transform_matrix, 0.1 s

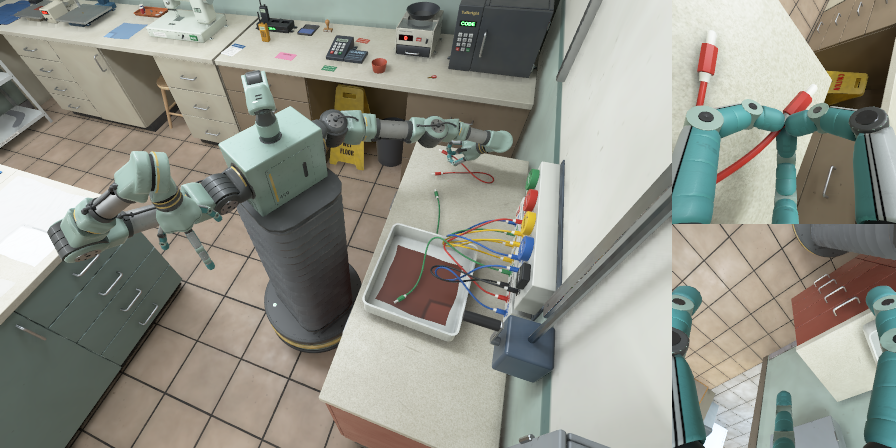R 216 -343 441, 0 0 -100, 57 82 0, 142, tips 0 -82 147, 71 41 147, -71 41 147. L 204 698 64, -75 -18 -63, -61 -16 77, 3, tips 0 10 130, 10 -3 133, -8 -2 133. Base. Camera 852 -349 1132, -51 33 -79, 63 77 -8
right matrix: -0.820 0.572 0.003 0.216 0.572 0.820 0.001 -0.343 -0.002 0.003 -1.000 0.441; gripper: 0.142; thumb: 0.000 -0.082 0.147; index: 0.071 0.041 0.147; middle: -0.071 0.041 0.147
left matrix: 0.240 -0.613 -0.753 0.204 -0.971 -0.156 -0.183 0.698 -0.005 0.775 -0.632 0.064; gripper: 0.003; thumb: 0.000 0.010 0.130; index: 0.010 -0.003 0.133; middle: -0.008 -0.002 0.133
base: 0.000 0.000 0.000

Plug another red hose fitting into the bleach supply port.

right matrix: -0.820 0.572 0.002 0.218 0.572 0.820 0.002 -0.343 0.000 0.003 -1.000 0.441
left matrix: 0.223 -0.612 -0.759 0.205 -0.975 -0.138 -0.176 0.699 0.003 0.779 -0.627 0.064; gripper: 0.000; thumb: 0.000 0.009 0.129; index: -0.001 0.000 0.127; middle: 0.002 0.001 0.126
